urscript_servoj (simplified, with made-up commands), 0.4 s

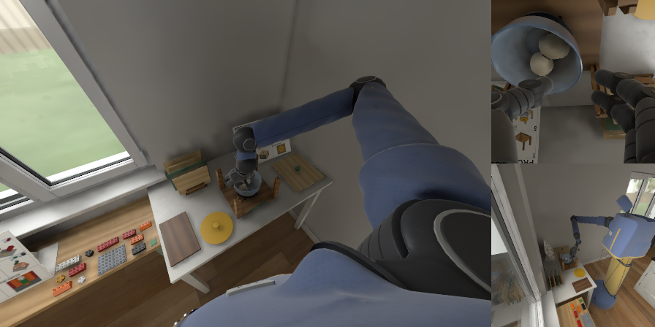R joints 84 47 -107 131 -72 -42 82, 630 -210 214, 42 0 -91, 3 100 1, 51, tips 0 -38 176, 15 36 178, -15 36 178. Torso joints 919. Base. Head -23 47. Camera 130 -40 914, 62 -27 -74, -40 -92 0
servoj([1.4707, 0.8226, -1.8631, 2.2817, -1.2652, -0.7255, 1.4285])
rq_move(169)
set_thumb([0.000, -0.038, 0.176])
set_index([0.015, 0.036, 0.178])
set_middle([-0.015, 0.036, 0.178])
set_torso([0.919])
set_base([0.000, 0.000, 0.0000])
set_head([-0.4061, 0.8221])

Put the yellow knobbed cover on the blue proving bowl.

servoj([1.5713, 0.5961, -1.9780, 2.3427, -1.3092, -0.6494, 1.6685])
rq_move(168)
set_torso([0.920])
set_head([-0.4033, 0.8204])
